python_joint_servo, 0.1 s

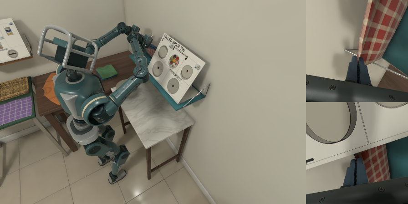R joints 107 -2 -82 64 49 -87 -14, 633 49 454, 82 -10 -57, -55 16 -82, 2. L joints 88 41 -56 85 51 -76 122, 669 255 446, 83 -3 -56, -56 6 -83, 2. Torso joints 427. Base. Camera -70 -823 1084, 42 53 -74, 79 -62 1
right.servo_j([1.871, -0.044, -1.426, 1.122, 0.864, -1.522, -0.245])
right.gripper.move(0.002)
left.servo_j([1.529, 0.713, -0.973, 1.489, 0.899, -1.331, 2.125])
left.gripper.move(0.002)
torso.move(0.427)
base.move(0.000, 0.000, 0.000)

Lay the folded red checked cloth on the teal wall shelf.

right.servo_j([1.848, -0.005, -1.467, 1.282, 0.870, -1.571, -0.135])
right.gripper.move(0.000)
left.servo_j([1.457, 0.796, -0.964, 1.638, 0.900, -1.347, 2.192])
left.gripper.move(0.000)
